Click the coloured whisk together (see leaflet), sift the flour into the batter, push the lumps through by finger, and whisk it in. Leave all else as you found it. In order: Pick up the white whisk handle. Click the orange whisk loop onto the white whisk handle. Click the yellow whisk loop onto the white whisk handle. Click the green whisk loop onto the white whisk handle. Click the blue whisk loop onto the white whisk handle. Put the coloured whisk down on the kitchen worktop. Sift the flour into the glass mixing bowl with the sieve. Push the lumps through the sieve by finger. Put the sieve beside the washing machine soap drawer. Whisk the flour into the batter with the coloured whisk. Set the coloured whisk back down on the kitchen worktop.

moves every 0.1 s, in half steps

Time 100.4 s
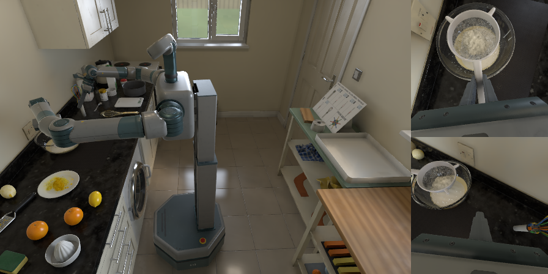C535 R283694610457585468452509587000e384655675 L288701523489597523590500544019e358634448

hold
L475498433
L462498399
L508498514
L567498651
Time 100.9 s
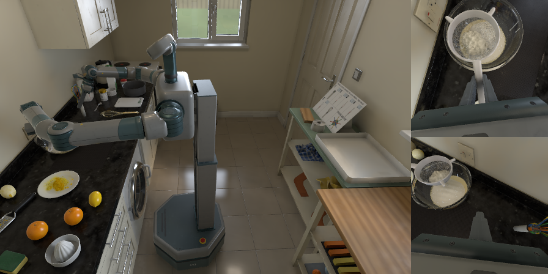C535 R283693609457585468452509587000e384655675 L286701518489596524590499544019e359635444

L534496573
L466494413
L481496446
L544500583
L525500545
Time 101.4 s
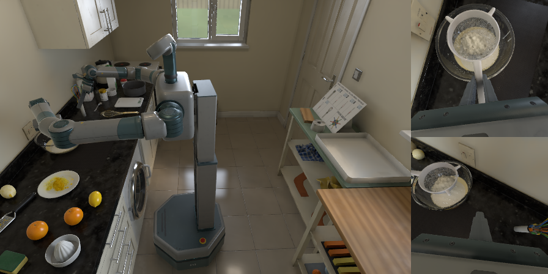C535 R283693608457585468452509587000e384655675 L290701528489596524590500544019e358635449

L464494409
L483494452e502500478
L546500589e491494552
L525498545
L464496405
